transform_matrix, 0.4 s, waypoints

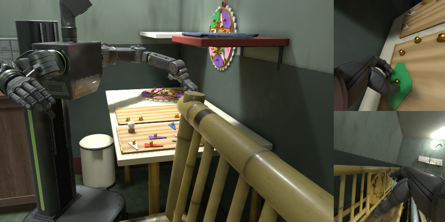R 390 -576 258, 72 1 -69, 53 -65 54, 81, tips 13 -10 103, 18 89 104, 3 90 105, -11 90 102, -24 88 86. L 515 369 53, 0 0 -100, -96 28 0, 30, tips 13 -18 104, 20 -61 105, 6 -61 105, -9 -34 55, -18 -33 50. Base. Camera 815 -1084 437, -27 92 -29, 96 29 1
right matrix: 0.447 0.530 0.721 0.390 0.759 -0.651 0.007 -0.576 0.473 0.544 -0.693 0.258; gripper: 0.081; thumb: 0.013 -0.010 0.103; index: 0.018 0.089 0.104; middle: 0.003 0.090 0.105; ring: -0.011 0.090 0.102; little: -0.024 0.088 0.086
left matrix: -0.281 -0.960 -0.004 0.515 -0.960 0.281 0.000 0.369 0.001 0.003 -1.000 0.053; gripper: 0.030; thumb: 0.013 -0.018 0.104; index: 0.020 -0.061 0.105; middle: 0.006 -0.061 0.105; ring: -0.009 -0.034 0.055; little: -0.018 -0.033 0.050
base: 0.000 0.000 0.000

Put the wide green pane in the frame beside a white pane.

left matrix: -0.282 -0.959 0.000 0.516 -0.959 0.282 0.001 0.369 -0.001 0.000 -1.000 0.050; thumb: 0.013 -0.017 0.104; little: -0.018 -0.033 0.049
